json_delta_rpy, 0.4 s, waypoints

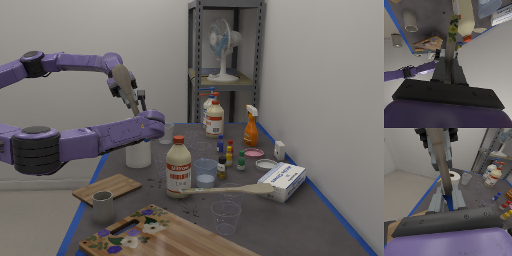R 581 -205 1060, 27 94 -19, 93 -21 30, 23. L 573 -158 1112, -1 -85 -53, 93 -21 31, 19. Camera 97 -1255 1391, 53 79 -30, 84 -55 1

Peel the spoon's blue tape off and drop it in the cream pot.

{"right": {"position": {"x": -3.5, "y": -25.2, "z": -9.0}, "rotation": {"roll": 0.5, "pitch": -0.2, "yaw": 0.1}, "grip": 0.14}, "left": {"position": {"x": -0.7, "y": -1.2, "z": 0.8}, "rotation": {"roll": 0.1, "pitch": 0.1, "yaw": -0.1}, "grip": 0.00}}
